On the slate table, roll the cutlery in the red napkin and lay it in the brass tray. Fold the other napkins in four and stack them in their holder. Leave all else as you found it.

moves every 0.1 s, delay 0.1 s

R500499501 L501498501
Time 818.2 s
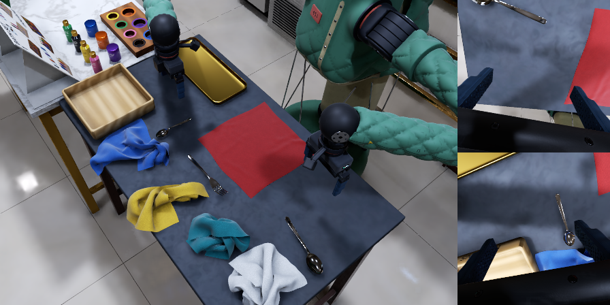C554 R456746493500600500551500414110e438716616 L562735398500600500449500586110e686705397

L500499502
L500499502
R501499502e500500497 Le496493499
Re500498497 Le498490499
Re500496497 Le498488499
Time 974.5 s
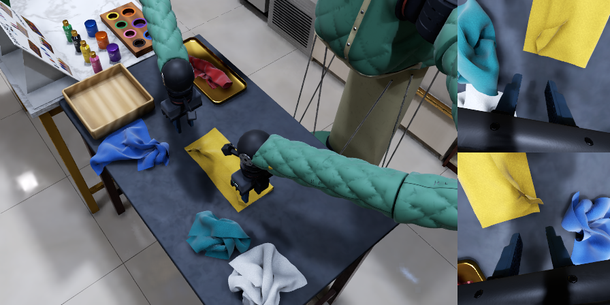C554 R468753454500600500420500440034e442677577 L517753394500600500580500560034e620656333

hold
hold
L500498502
R500498502
hold
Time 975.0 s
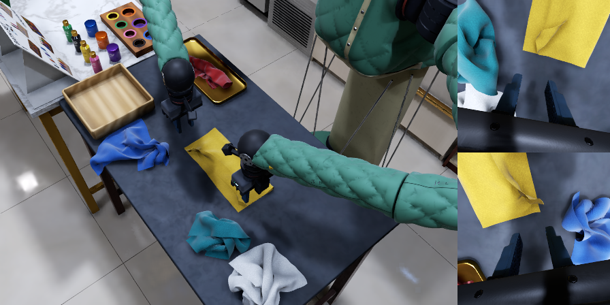C554 R468753454500600500420500439034e443677577 L517753394500600500580500560034e619656334

hold
R501499501
L500499502
R501499500500498500500
R501499499500495500500 L499499504500500500503
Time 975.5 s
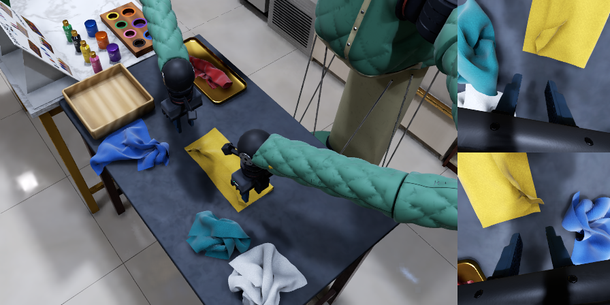C554 R468753454500600500421500439034e443677577 L516753395500600500580500560034e619656334

R501500497500491500500 L498500506
R501500496500488500497 L496502508500500500505
R501501494500485500500 L495503510
R502502493500483500500e500499485 L495504511
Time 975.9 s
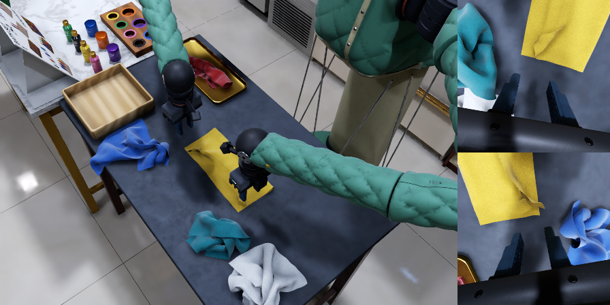C554 R468754452500600500432500426031e442677574 L515754397500600500580500560039e616657334

R502504493500482500500 L495505511
R502505494500481500500 L495506510500500500504
R502507494500481500500 L496508510
R502508494499481500500 L496509509
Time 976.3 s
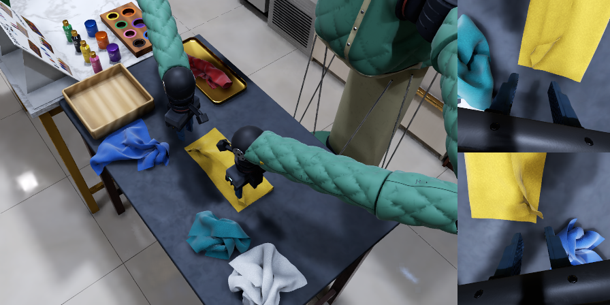C554 R469757449500600500455500411031e442676570 L513758401500600500580500560043e611659335

R502509495499482500500 L496511508
R502510497500482500500 L496512508
R502512498500482500500 L497513507e484506504
R502513498500483500500 L499513506e488508503
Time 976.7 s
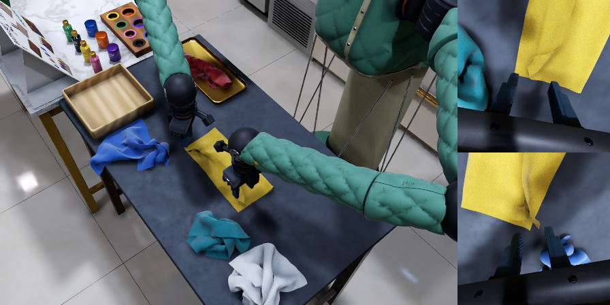C554 R469761447500600500480500402031e443678567 L511763404500600500580500560043e607661336

R501512499500486500500 L500512504e490510503
R501511500500490500500 L500511503e490508503
R501508501499493500500 L499507502e492505502
R501504501499496500500 L499504502
